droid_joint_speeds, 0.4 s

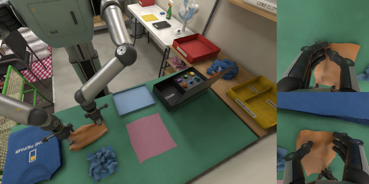R joints 82 29 -122 90 -55 -6 -47, 500 -185 33, -1 0 -100, -95 -30 1, 54, tips 0 -37 145, 23 35 146, 0 35 147, -23 35 146. L joints 75 5 -116 83 -61 -12 0, 441 -7 18, 0 0 -100, 98 18 0, 0, tips 0 17 143, 23 5 144, 0 0 146, -23 4 144. Torso joints 835. Base. Camera 863 120 820, -55 21 -81, 36 93 0

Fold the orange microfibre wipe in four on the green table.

[-0.03, 0.02, 0.04, 0.01, -0.02, -0.03, 0.18, 0.57, 0.000, 0.000, 0.000, 0.000, 0.000, 0.000, 0.000, 0.000, 0.000, 0.000, 0.000, 0.000, 0.00, 0.00, 0.00, 0.00, 0.00, 0.00, 0.00, 1.00, 0.000, 0.000, 0.000, 0.000, 0.000, 0.000, 0.000, 0.000, 0.000, 0.000, 0.000, 0.000, 0.000, 0.000, 0.000, 0.000]
